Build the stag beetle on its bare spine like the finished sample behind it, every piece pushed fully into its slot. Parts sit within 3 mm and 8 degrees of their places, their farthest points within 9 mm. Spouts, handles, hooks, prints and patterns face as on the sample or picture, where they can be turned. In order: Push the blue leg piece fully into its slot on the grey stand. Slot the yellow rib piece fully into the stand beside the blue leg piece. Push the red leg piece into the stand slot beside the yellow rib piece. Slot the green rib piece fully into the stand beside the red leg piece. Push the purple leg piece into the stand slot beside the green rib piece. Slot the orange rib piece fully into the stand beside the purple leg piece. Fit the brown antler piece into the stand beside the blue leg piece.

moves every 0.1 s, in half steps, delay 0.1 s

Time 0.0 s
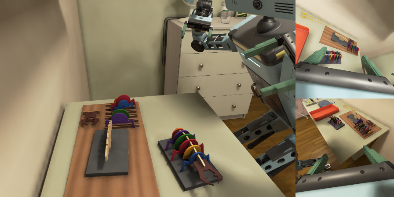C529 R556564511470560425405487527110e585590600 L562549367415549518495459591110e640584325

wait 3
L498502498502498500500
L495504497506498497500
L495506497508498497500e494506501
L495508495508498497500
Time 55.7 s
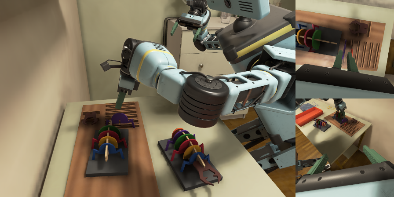C529 R543564523455560433413487547110e591590604 L474604420468595497495502600016e531560356

L498532500500500498500
L498540500
L500536500
L502526498
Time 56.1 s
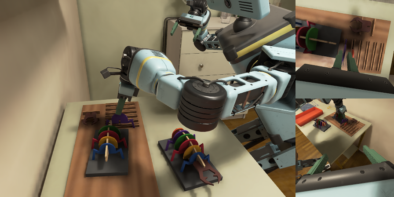C529 R543564523455560433413487547110e591590604 L474611420469595496495502600016e531563356

L500514500
L500506500
L500502500
L500500500500500500485
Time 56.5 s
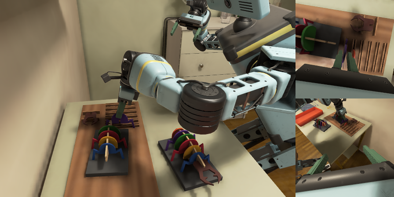C529 R543564523455560433413487547110e591590604 L474614420469595497495502600016e531564355

L500500500
hold
hold
hold
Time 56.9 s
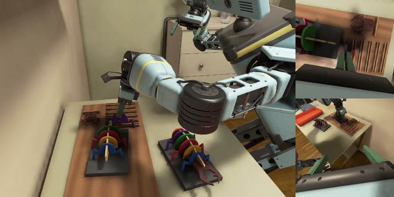C529 R543564523455560433413487547110e591590604 L474614420469595497495502600004e531564355

hold
L500488500
L500472498
L499448490
Re498500500 L494432477e511468490
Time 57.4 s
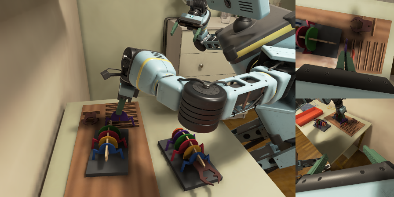C529 R543564523455560433413487547110e591590604 L474610419469595497495502600004e531563355

L487428453502498500500
L484438432502496500500
L480460422
L481484426
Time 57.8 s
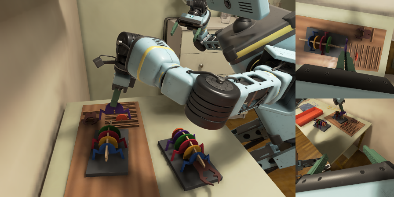C529 R543564523455560433413487547110e591590604 L471596408469595497493501600004e535558351

L487506451
L495520479
L499516496
hold
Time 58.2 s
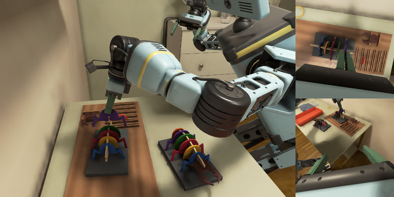C529 R543564523455560433413487547110e591590604 L468597399469595497493501600004e539559347

hold
hold
L500508500
L500516498502498500500
L500530498504498497500
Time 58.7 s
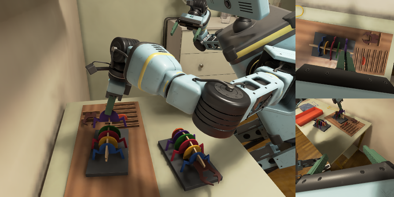C529 R543564523455560433413487547110e591590604 L468598399469595497493501600004e539560347

L500540498501500496500
L500536498499500496500e502506498
L500542498
hold
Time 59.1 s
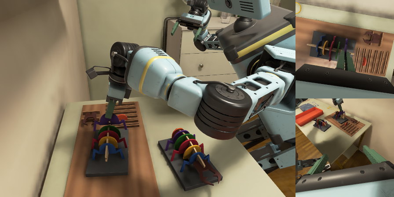C529 R544564523455560433413486547110e591590604 L468601399470595498492500600004e539561346

hold
L499540496
L499544496
L499556496
L499566496
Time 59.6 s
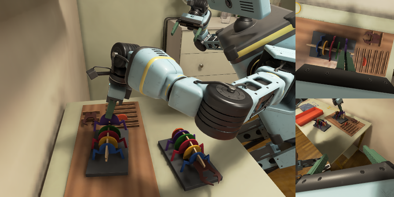C529 R544564523455560433413486547110e591590604 L468601399469595498492500600004e539561346

L499562496
L499550496499502492500
hold
hold
